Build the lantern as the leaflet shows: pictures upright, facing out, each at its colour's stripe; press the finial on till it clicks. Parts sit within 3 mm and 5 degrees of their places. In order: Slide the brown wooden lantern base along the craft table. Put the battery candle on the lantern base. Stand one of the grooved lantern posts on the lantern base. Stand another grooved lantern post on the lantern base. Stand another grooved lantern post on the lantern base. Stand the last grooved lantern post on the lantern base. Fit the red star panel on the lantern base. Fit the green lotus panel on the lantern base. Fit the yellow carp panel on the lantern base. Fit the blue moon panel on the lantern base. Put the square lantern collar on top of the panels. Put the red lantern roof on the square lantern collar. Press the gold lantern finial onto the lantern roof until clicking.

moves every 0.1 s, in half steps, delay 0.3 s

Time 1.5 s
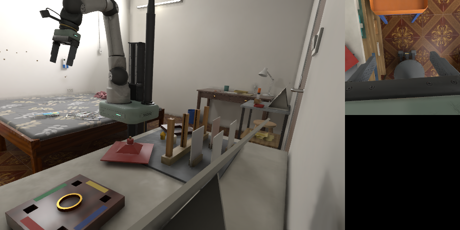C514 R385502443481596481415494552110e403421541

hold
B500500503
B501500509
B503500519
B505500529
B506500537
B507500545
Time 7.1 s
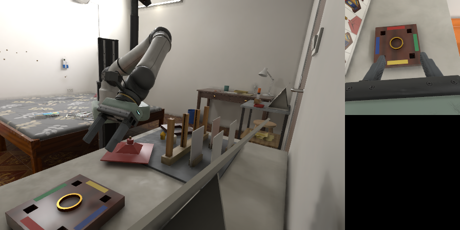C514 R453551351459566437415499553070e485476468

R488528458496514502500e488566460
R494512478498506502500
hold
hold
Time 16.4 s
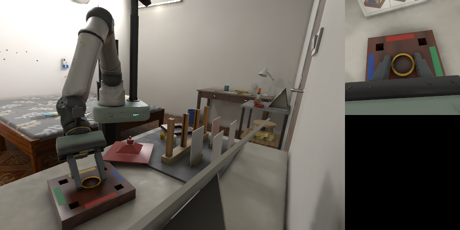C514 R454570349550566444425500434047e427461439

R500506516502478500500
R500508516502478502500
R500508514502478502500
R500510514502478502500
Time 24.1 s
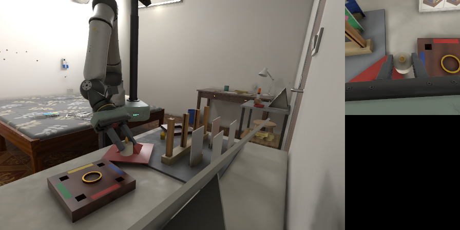C514 R466559374558566453437501423036e427446453

R461512444498524500500
R476526466498516502500
R492534486
R500524498500502500500
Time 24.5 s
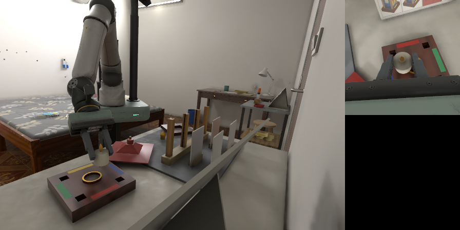C514 R454558358545566440420501441036e427450449

hold
hold
hold
R500496502
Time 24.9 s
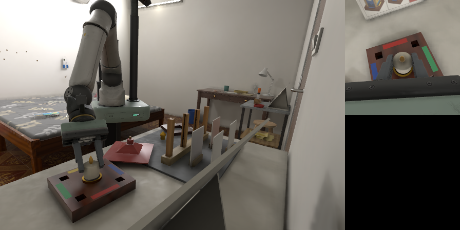C514 R452564354541566437417500445036e429453446

R500492502
R500492502
hold
hold
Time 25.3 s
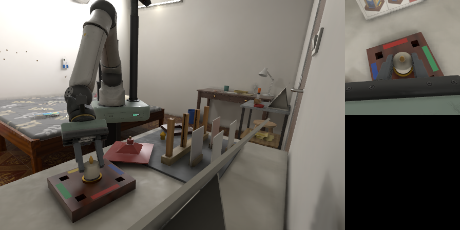C514 R452563355541566437417500445036e429453447

hold
R500502500
R500504500
R500508500
R500510500
R500514500
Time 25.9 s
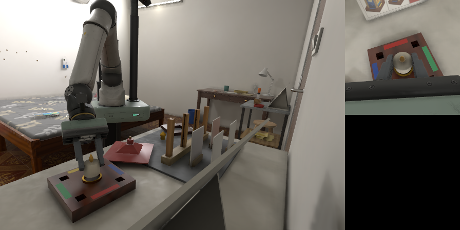C514 R452563355541566437417500445036e429453447

R500516500
R500512500
hold
hold
